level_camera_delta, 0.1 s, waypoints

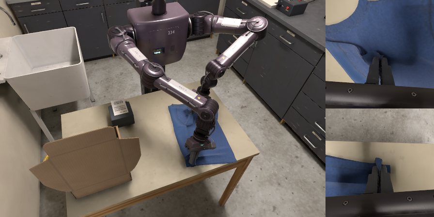R 141 930 511, -22 89 -41, -85 -38 -37, 3. L 170 924 821, -31 94 -12, 90 25 -36, 3. Base. Camera 1759, 0 74 67, 100 0 0

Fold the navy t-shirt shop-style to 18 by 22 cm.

R500500500501499499502 L503501502501499500498 B500500500
